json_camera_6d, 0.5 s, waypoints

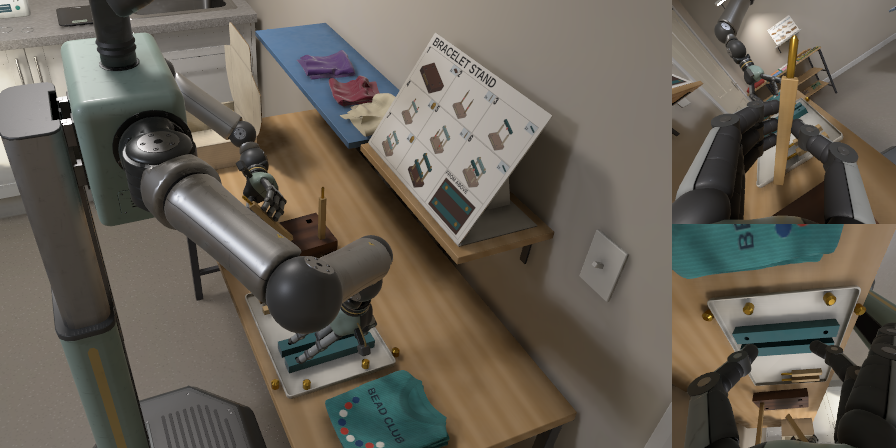R 13 242 1312, -14 60 79, -92 21 -32, 60, tips 0 -40 145, 23 102 130, 0 38 146, -23 103 129. L -176 -25 1546, 22 64 -73, -82 53 22, 10, tips 0 15 144, 23 -12 146, 0 -13 146, -23 -13 146. Base. Camera 1113, 3 -79 -61
{"right": {"position": [0.013, 0.242, 1.312], "rotation": [0.357, 0.772, -0.525, -0.923, 0.205, -0.325], "gripper": 0.060, "thumb": [0.000, -0.040, 0.145], "index": [0.023, 0.102, 0.130], "middle": [0.000, 0.038, 0.146], "ring": [-0.023, 0.103, 0.129]}, "left": {"position": [-0.176, -0.025, 1.546], "rotation": [-0.534, -0.551, -0.641, -0.816, 0.533, 0.222], "gripper": 0.010, "thumb": [0.000, 0.015, 0.144], "index": [0.023, -0.012, 0.146], "middle": [0.000, -0.013, 0.146], "ring": [-0.023, -0.013, 0.146]}, "base": [0.000, 0.000, 0.000]}

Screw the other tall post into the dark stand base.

{"right": {"position": [0.013, 0.243, 1.312], "rotation": [0.357, 0.773, -0.525, -0.923, 0.205, -0.325], "gripper": 0.061, "thumb": [0.000, -0.040, 0.145], "index": [0.023, 0.103, 0.129], "middle": [0.000, 0.038, 0.146], "ring": [-0.023, 0.103, 0.129]}, "left": {"position": [-0.178, -0.029, 1.559], "rotation": [-0.220, -0.701, -0.678, -0.905, 0.406, -0.126], "gripper": 0.000, "thumb": [0.000, -0.008, 0.133], "index": [0.023, 0.003, 0.139], "middle": [0.000, 0.001, 0.140], "ring": [-0.023, 0.001, 0.140]}, "base": [0.000, 0.000, 0.000]}
